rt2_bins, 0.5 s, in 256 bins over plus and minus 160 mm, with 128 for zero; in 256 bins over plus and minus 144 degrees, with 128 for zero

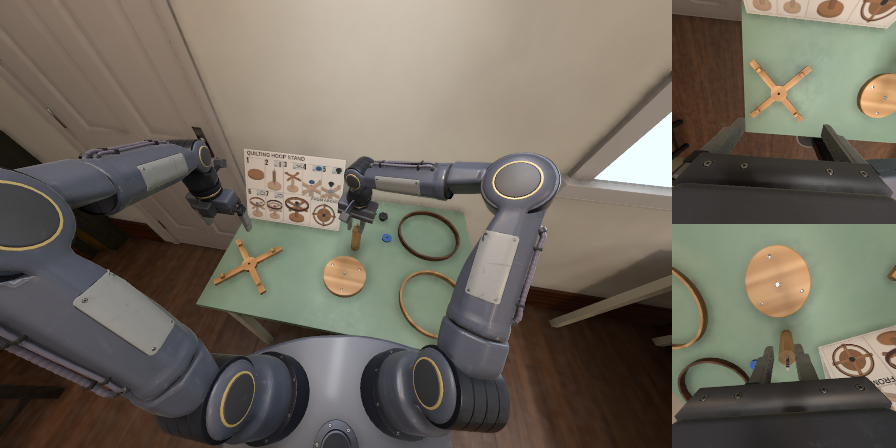R 494 -77 175, 0 0 -100, 42 91 0, 29. L 452 296 262, 0 0 -100, -21 -98 0, 110. Base. Camera 49 -1 763, 62 -2 -79, -2 -100 0

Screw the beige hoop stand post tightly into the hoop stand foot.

0 151 119 136 128 128 90 123 128 128 128 128 128 128 0 128 128 128
